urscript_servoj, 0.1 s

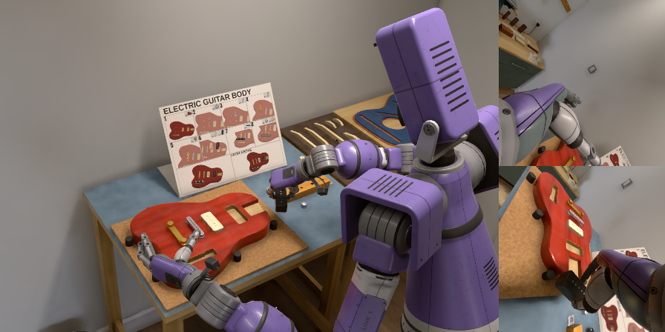R joints 62 32 -62 110 21 -74 15, 508 -67 106, 26 -30 -92, 74 67 -1, 18, tips 15 23 124, 16 68 125, 6 44 63, -10 43 56. L joints 6 26 48 115 83 -51 54, 431 432 309, 72 -70 0, -69 -71 12, 96, tips 15 12 123, 21 -106 124, 4 -106 125, -13 -107 122. Torso joints 490. Base. Camera -307 1029 1181, 53 -62 -58, -73 -68 5
servoj([1.0783, 0.5622, -1.0783, 1.9216, 0.3715, -1.2867, 0.2697]) # right
rq_move(207) # right
set_thumb([0.015, 0.023, 0.124]) # right
set_index([0.016, 0.068, 0.125]) # right
set_middle([0.006, 0.044, 0.063]) # right
set_ring([-0.010, 0.043, 0.056]) # right
servoj([0.0977, 0.4577, 0.8449, 2.0076, 1.4500, -0.8835, 0.9510]) # left
rq_move(0) # left
set_thumb([0.015, 0.012, 0.123]) # left
set_index([0.021, -0.106, 0.124]) # left
set_middle([0.004, -0.106, 0.125]) # left
set_ring([-0.013, -0.107, 0.122]) # left
set_torso([0.490])
set_base([0.000, 0.000, 0.0000])

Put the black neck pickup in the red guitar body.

servoj([1.1389, 0.5191, -1.1016, 1.8286, 0.4837, -1.1778, 0.1073]) # right
rq_move(248) # right
set_thumb([0.016, 0.037, 0.121]) # right
set_index([0.017, 0.053, 0.121]) # right
set_middle([0.007, 0.044, 0.063]) # right
servoj([0.0981, 0.4577, 0.8451, 2.0058, 1.4518, -0.8838, 0.9491]) # left
set_base([0.000, 0.000, 0.0001])
